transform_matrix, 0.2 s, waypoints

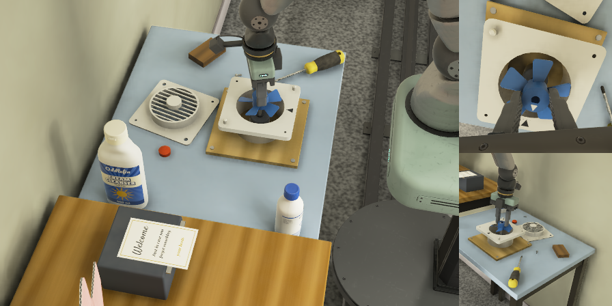R 431 42 843, -5 0 -100, 32 -95 -2, 33. Camera 279 1111 1932, 13 -63 -77, -98 -20 0
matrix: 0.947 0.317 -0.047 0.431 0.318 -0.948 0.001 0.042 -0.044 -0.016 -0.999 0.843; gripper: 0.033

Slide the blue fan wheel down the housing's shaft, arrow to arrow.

matrix: 0.948 0.317 -0.042 0.432 0.317 -0.948 0.001 0.045 -0.040 -0.015 -0.999 0.841; gripper: 0.000
